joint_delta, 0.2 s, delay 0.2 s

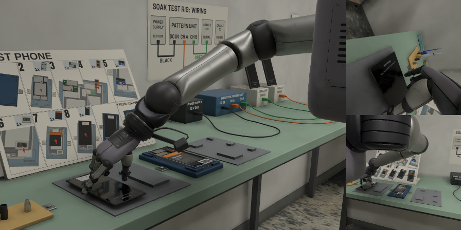R joints 86 6 67 91 -125 -29 6, 444 205 20, 40 3 -92, -7 100 1, 60, tips 12 -10 103, 13 89 104, 5 36 62, -8 34 55. Torso joints 764. Base. Camera -155 598 310, 71 -68 -21, -69 -73 2

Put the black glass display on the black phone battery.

R495499498496494503502488t500509502i500490502m500500500r500500500 B500500500
